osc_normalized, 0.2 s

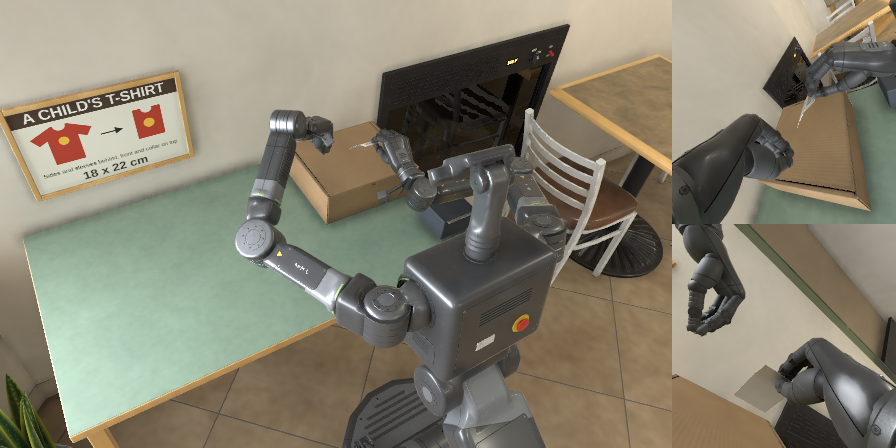R 583 -109 226, 92 -6 -38, 38 -3 93, 0, tips 15 42 123, 20 54 125, 4 54 125, -12 52 121, -27 51 109. L 620 41 232, 11 -22 -97, -46 85 -24, 0, tips 15 -42 124, 22 -52 126, 4 -50 125, -13 -51 122, -27 -53 109. Base. Camera -418 663 1157, 59 -38 -71, -51 -86 4

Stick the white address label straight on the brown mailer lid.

[0.006, -0.003, -0.004, 0.000, 0.000, 0.000, 1.00, 0.000, 0.000, 0.000, 0.000, 0.000, 0.000, 0.000, 0.000, 0.000, 0.000, 0.000, 0.000, 0.000, 0.000, 0.000, 0.007, -0.003, -0.003, 0.000, 0.000, 0.000, 1.00, 0.000, 0.000, 0.000, 0.000, 0.000, 0.000, 0.000, 0.000, 0.000, 0.000, 0.000, 0.000, 0.000, 0.000, 0.000, 0.245, 0.028, 0.000]
